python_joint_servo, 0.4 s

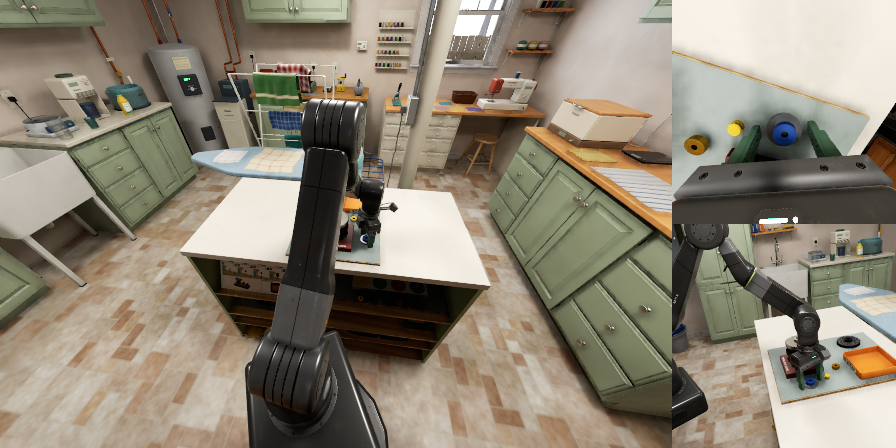R joints 36 49 82 0 49 -121, 456 -363 26, 0 0 -100, -100 9 0, 66. Torso joints 481. Camera -90 -31 669, 70 -26 -67, -35 -94 0
arm.servo_j([0.622, 0.850, 1.429, 0.005, 0.858, -2.108])
arm.gripper.move(0.066)
torso.move(0.481)

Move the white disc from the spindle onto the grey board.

arm.servo_j([0.583, 0.731, 1.449, -0.091, 0.926, -2.014])
arm.gripper.move(0.063)
